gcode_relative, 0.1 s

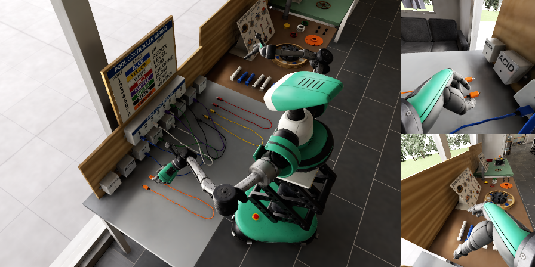R 494 -399 264, 70 1 -71, 1 -100 0, 96, tips 15 -12 123, 21 106 124, 4 106 125, -13 107 122, -28 104 102. L 570 459 41, 64 3 -77, 7 -100 2, 14, tips 15 -27 124, 15 -67 126, 6 -44 74, -10 -40 65, -21 -39 59. Base. Camera -14 975 1353, 32 -52 -79, -85 -53 0

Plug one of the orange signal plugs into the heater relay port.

T2 G91 G1 X2.9 Y2.6 Z-3.0 A0.0 B0.0 C0.0 S14.6
